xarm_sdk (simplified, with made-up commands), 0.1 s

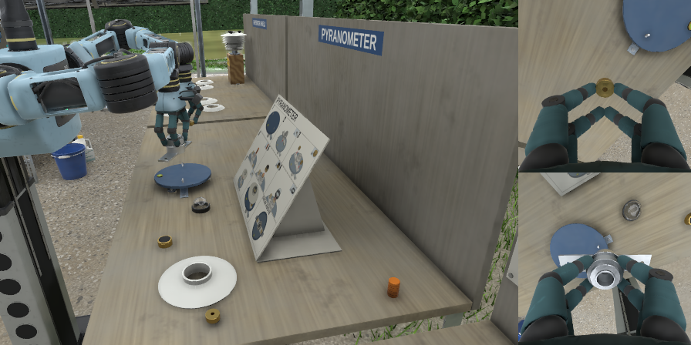R 384 -32 174, -1 0 -100, -41 -91 0, 31, tips 19 -23 131, 19 24 131, -19 25 131, -19 -23 131. L 421 238 149, 0 0 -100, -86 -51 0, 19, tips 19 18 131, 19 -17 130, -19 -7 127, -19 7 127. Base. Camera 436 -1040 498, 16 90 -41, 98 -19 -3
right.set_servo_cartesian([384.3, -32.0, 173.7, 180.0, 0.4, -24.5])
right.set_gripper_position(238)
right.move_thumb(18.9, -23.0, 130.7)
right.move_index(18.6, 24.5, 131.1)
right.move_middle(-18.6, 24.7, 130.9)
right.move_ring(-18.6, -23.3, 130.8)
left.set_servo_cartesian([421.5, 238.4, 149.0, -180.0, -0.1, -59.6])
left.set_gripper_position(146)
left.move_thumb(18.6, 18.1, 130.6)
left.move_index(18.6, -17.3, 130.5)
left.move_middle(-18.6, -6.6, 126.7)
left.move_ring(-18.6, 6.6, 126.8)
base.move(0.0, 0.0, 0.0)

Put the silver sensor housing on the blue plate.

right.set_servo_cartesian([388.8, 10.7, 174.2, 179.9, 0.4, -13.0])
right.set_gripper_position(127)
right.move_thumb(18.7, 2.7, 119.9)
right.move_index(18.6, -14.5, 111.1)
right.move_middle(-18.6, -14.1, 110.9)
right.move_ring(-18.6, 14.6, 110.8)
left.set_servo_cartesian([421.6, 238.5, 149.0, -180.0, -0.2, -59.6])
left.set_gripper_position(35)
left.move_thumb(18.6, 8.3, 127.6)
left.move_index(18.6, -2.0, 124.6)
left.move_middle(-18.6, -3.3, 125.4)
left.move_ring(-18.6, 3.3, 125.1)
base.move(0.0, -0.1, 0.0)
